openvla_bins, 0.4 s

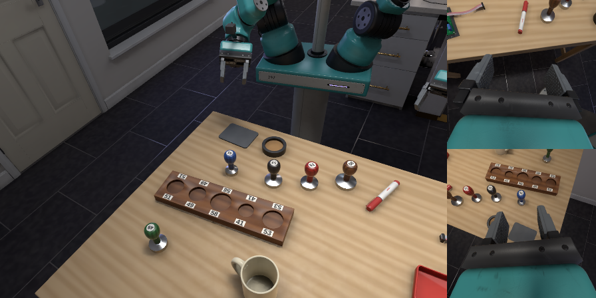R 29 -213 890, -10 97 -22, -99 -10 3, 54. L 597 -108 832, -50 87 5, -66 -42 63, 94. Camera 716, -9 -71 -70

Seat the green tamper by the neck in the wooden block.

94 192 103 126 145 135 146 128 128 128 128 128 128 255
